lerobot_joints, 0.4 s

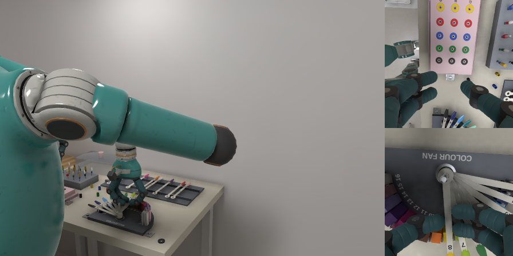R joints 53 57 -59 127 68 -92 -11, 323 -184 33, -2 -1 -100, 6 100 -1, 8, tips 0 -13 130, 12 11 131, -12 11 131. L joints 101 51 -88 125 -87 75 84, 331 79 143, 0 1 -100, 99 -16 0, 29, tips 0 24 146, 12 -22 147, -12 -22 147. Torso joints 483. Base. Camera -436 -586 474, 94 25 -23, 26 -96 1
{"right_j1.pos": 53.3, "right_j2.pos": 57.4, "right_j3.pos": -58.7, "right_j4.pos": 126.7, "right_j5.pos": 67.8, "right_j6.pos": -92.2, "right_j7.pos": -10.8, "right_grip.pos": 6, "right_thumb_x.pos": 0.0, "right_thumb_y.pos": -13.4, "right_thumb_z.pos": 129.6, "right_index_x.pos": 11.5, "right_index_y.pos": 11.2, "right_index_z.pos": 130.8, "right_middle_x.pos": -11.5, "right_middle_y.pos": 11.2, "right_middle_z.pos": 130.8, "left_j1.pos": 100.6, "left_j2.pos": 50.5, "left_j3.pos": -87.9, "left_j4.pos": 124.5, "left_j5.pos": -87.2, "left_j6.pos": 75.2, "left_j7.pos": 84.3, "left_grip.pos": 23, "left_thumb_x.pos": 0.0, "left_thumb_y.pos": 23.7, "left_thumb_z.pos": 145.7, "left_index_x.pos": 11.5, "left_index_y.pos": -22.5, "left_index_z.pos": 146.6, "left_middle_x.pos": -11.5, "left_middle_y.pos": -22.5, "left_middle_z.pos": 146.6, "t1.pos": 483.0, "forward.pos": 0.0, "left.pos": 0.0, "turn_left.pos": 0.0}

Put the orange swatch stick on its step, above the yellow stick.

{"right_j1.pos": 54.1, "right_j2.pos": 57.4, "right_j3.pos": -58.4, "right_j4.pos": 126.8, "right_j5.pos": 68.8, "right_j6.pos": -93.2, "right_j7.pos": -10.0, "right_grip.pos": 9, "right_thumb_x.pos": 0.0, "right_thumb_y.pos": -14.9, "right_thumb_z.pos": 129.6, "right_index_x.pos": 11.5, "right_index_y.pos": 13.7, "right_index_z.pos": 130.8, "right_middle_x.pos": -11.5, "right_middle_y.pos": 13.7, "right_middle_z.pos": 130.8, "left_j1.pos": 100.6, "left_j2.pos": 50.6, "left_j3.pos": -87.9, "left_j4.pos": 124.5, "left_j5.pos": -87.2, "left_j6.pos": 75.2, "left_j7.pos": 84.3, "left_grip.pos": 23, "left_thumb_x.pos": 0.0, "left_thumb_y.pos": 24.3, "left_thumb_z.pos": 145.1, "left_index_x.pos": 11.5, "left_index_y.pos": -22.4, "left_index_z.pos": 146.8, "left_middle_x.pos": -11.5, "left_middle_y.pos": -22.4, "left_middle_z.pos": 146.8, "t1.pos": 483.0, "forward.pos": 0.0, "left.pos": 0.0, "turn_left.pos": 0.0}
